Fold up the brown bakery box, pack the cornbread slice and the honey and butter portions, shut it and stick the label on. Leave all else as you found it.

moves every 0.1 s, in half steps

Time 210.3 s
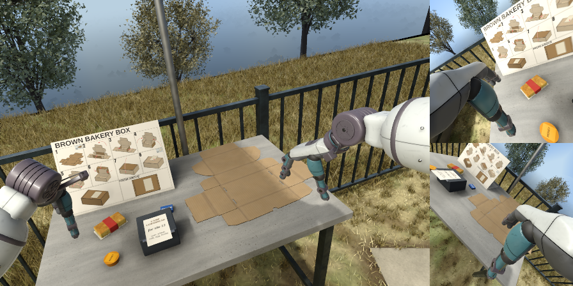C530 R554633411501600500440500580119t521486652i530630654m506630655e621555293 L374641403500600501560501420119t522514652i530370654m506370654e341631286

hold
R500496500 L500496500
R500488500e508504500 L500486500e510508504
R500476500e516504498 L500474500e518508507
R501466499e517494500 L501464499e524500507
R501458499e514484500 L503456500e523488505
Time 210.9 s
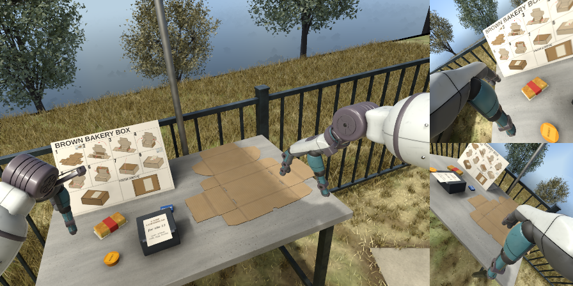C530 R554629411501600500440500580119t521486652i530630654m506630655e624555293 L374636403501600501560501420119t522514652i530370654m506370654e344631287

R500448500e514480500 L501446499501500501500e523480508
R499448499e511478500 L500448500e521476507
R500454500e508474500 L500454500e518472504
R500458500501500501500e508472500 L500458500e516470504
R499458501e507472501 L500458500e514470503
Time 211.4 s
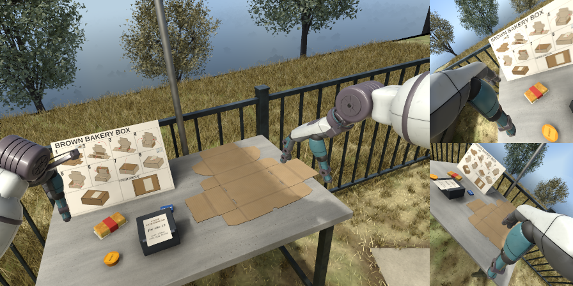C530 R554617411500600501440500580119t521486652i530630654m506630655e626549293 L374623403500600502560501420119t522514652i530370654m506370654e349625288

R500458500e507472501 L500458500e514468503
R500460500e507470504 L500460500e513468501
R500458500e507468504 L500458500e513466501
R500454500e506466503 L501454501e514464503
R500454500e506468503 L500456500e513464501
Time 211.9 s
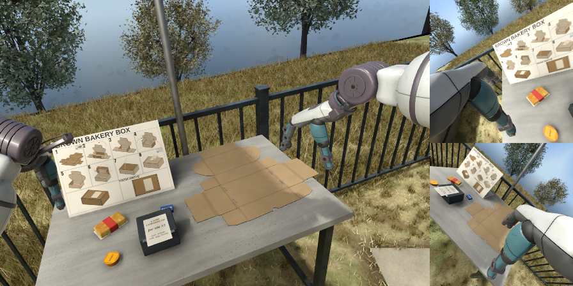C530 R554605411500600501440499580119t521486652i530630654m506630655e628541294 L374612403500600502560501420119t522514652i530370654m506370654e352617289

R500454500e506468503 L500454500e513464501
R500458500e507468504 L500456500e513464501
R500454500e506466503 L501452501e516462501
R500454500e506466503 L500454500e516462501
R500454500e507466501 L500454500e514462500
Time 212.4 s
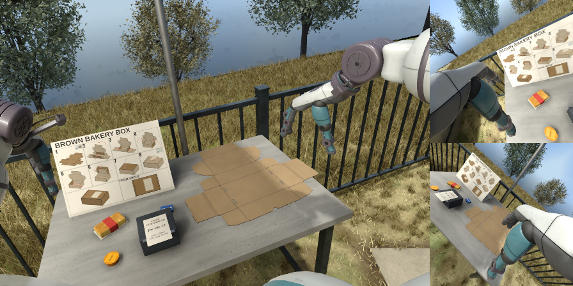C530 R554594411500600501440499580119t521486652i530630654m506630655e630533294 L374600403500600502560501420119t522514652i530370654m506370654e356607289

R500458500e507468504 L499460499e514466497
R500460500e507466504 L500458500e516464498
R500460500e507466504 L501460501e518464498
R500458500e507466504 L501458501e521464498
R500460500e509466506 L500464500e523468497
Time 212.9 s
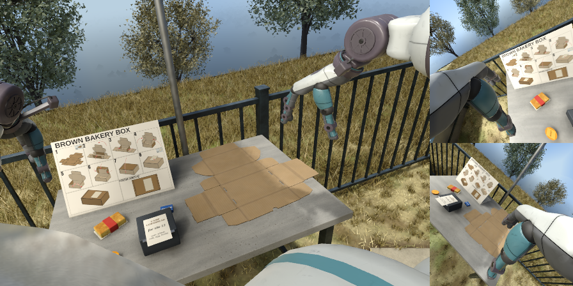C530 R554583411500600501440499580119t521486652i530630654m506630655e632524295 L374589403500600502560501420119t522514652i530370654m506370654e360598289

R500470500e509466508 L500474500e523472491
R499484501499500499500e507472510 L500488500e524484493
R499496501 L499500501e521502498
L500510500497500500500
hold
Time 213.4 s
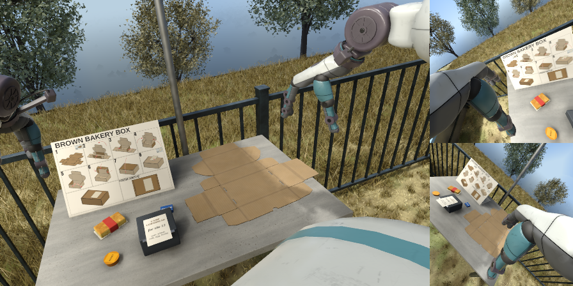C530 R554580411501600500440501580119t521486652i530630654m506630655e633519297 L374588403500600501560500420119t522514652i530370654m506370654e366596288

hold
hold
hold
B500499500
B500497499
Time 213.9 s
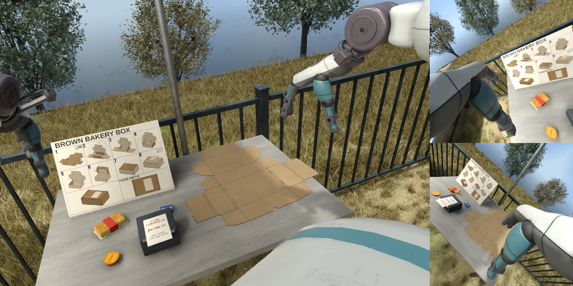C530 R554579411501600500440500580119t521486652i530630654m506630655e633519297 L374587403500600501560500420119t522514652i530370654m506370654e365595288

B501494498
B501491498
L503498503 B502489497
B502486497
B503483496
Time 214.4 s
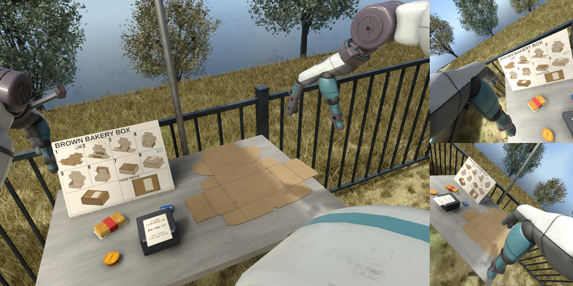C530 R558579413501600500441500581119t521486652i530630654m506630655e637519299 L378587407500600501559500420119t522514652i530370654m506370654e369595292

B503480495
R501502501 B503478494
B503476494
B503474494
B504472493
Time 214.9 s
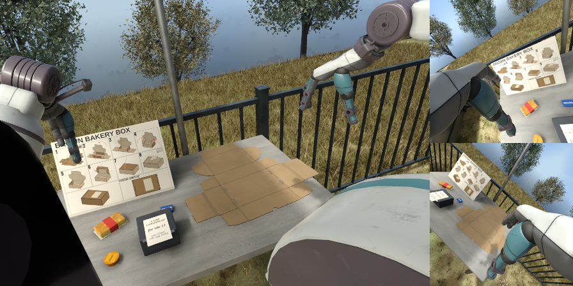C530 R571579420501600500442500582119t521486652i530630654m506630655e647519304 L391587418500600501558500418119t522514652i530370654m506370654e379595303

L500500500 B504470492
B504468491
B504466491
B505464491
B505462491
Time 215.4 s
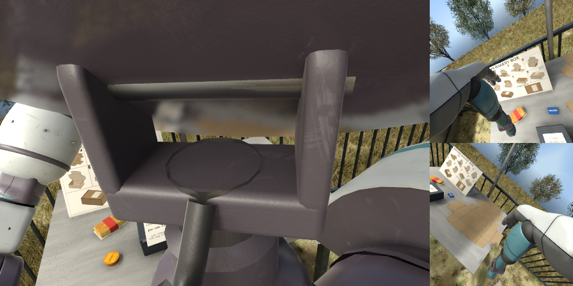C530 R587579428501600500445500583119t521486652i530630654m506630655e661519311 L406587430500600501556500417119t522514652i530370654m506370654e393595318

B505461490
B505460490
B506460490
B506459489
B506458489
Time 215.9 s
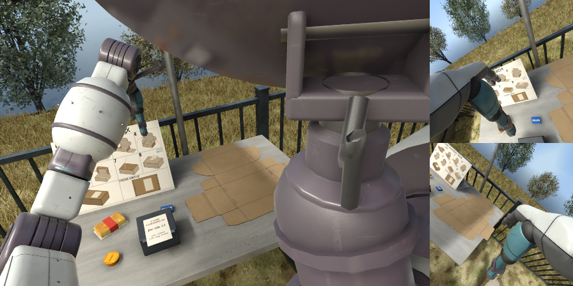C530 R611579440501600500448500585119t521486652i530630654m506630655e679519319 L431587449500600501552500415119t522514652i530370654m506370654e412595335

B505457489
B505457489
B505457489
B506457489
B506457489
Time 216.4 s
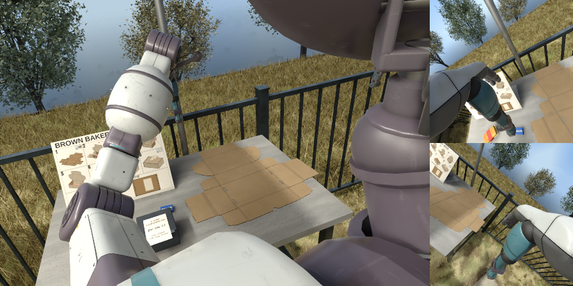C530 R635579450501600500451500587119t521486652i530630654m506630655e699519327 L456587466500600501549500413119t522514652i530370654m506370654e432595354

B506457489
B506458490
B505459490
B505460490
B505461490
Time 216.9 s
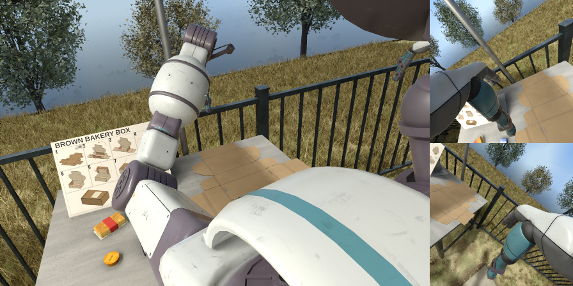C530 R659579460501600500455500589119t521486652i530630654m506630655e718519334 L480587483500600500546500411119t522514652i530370654m506370654e453595370

B505463490
B505464491
B505466491
B504467492
B504469492
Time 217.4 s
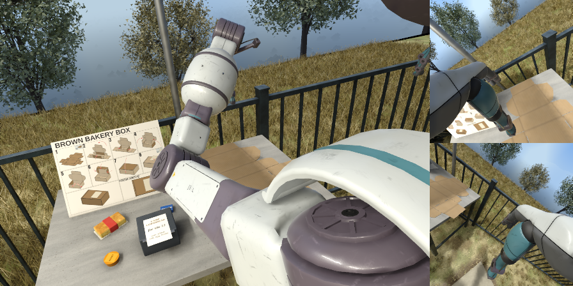C530 R680579467501600500458500591119t521486652i530630654m506630655e734519339 L502587496500600500543500410119t522514652i530370654m506370654e470595384

B504471493
B504474493
B503476494
B503478494
B503480495
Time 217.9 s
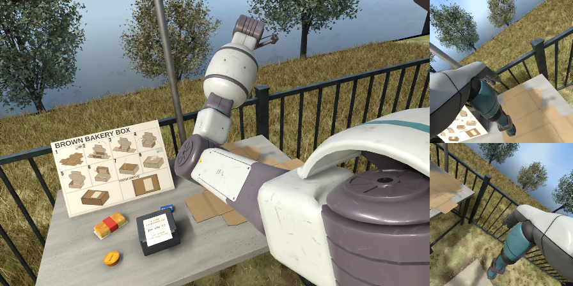C530 R694579471501600500460500591119t521486652i530630654m506630655e747519343 L517587504500600500541500409119t522514652i530370654m506370654e484595394

B502483495
B502485496
B502488497
B501491498
B501494499
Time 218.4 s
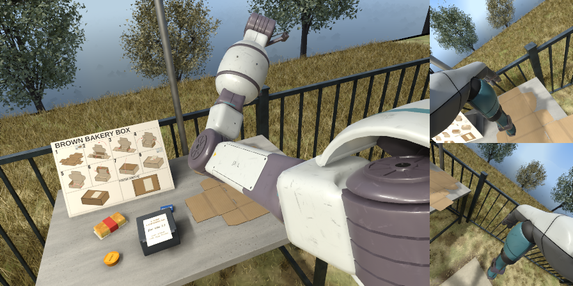C530 R704579474500600500461500592119t521486652i530630654m506630655e753519344 L527587509500600500539500408119t522514652i530370654m506370654e491595399

B500496499
hold
hold
hold
hold
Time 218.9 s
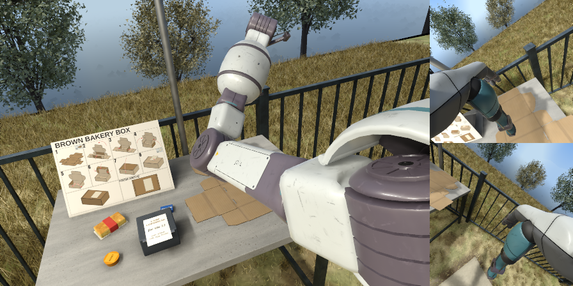C530 R705579474501600500461500592119t521486652i530630654m506630655e754519344 L528587509500600501539500408119t522514652i530370654m506370654e492595400

hold
hold
hold
hold
Ri499500500m500494500
Ri496500500m500465495
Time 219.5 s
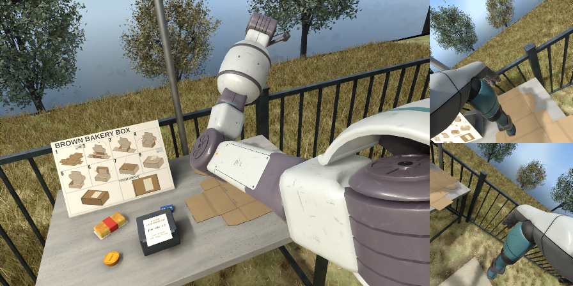C530 R704579474501600500461500592119t521486652i529630654m506627654e754519345 L528587510500600501539500408119t522514652i530370654m506370654e492595400

Ri493500499m501435470
Ri493500499m502436449
Rm503461446
hold
hold
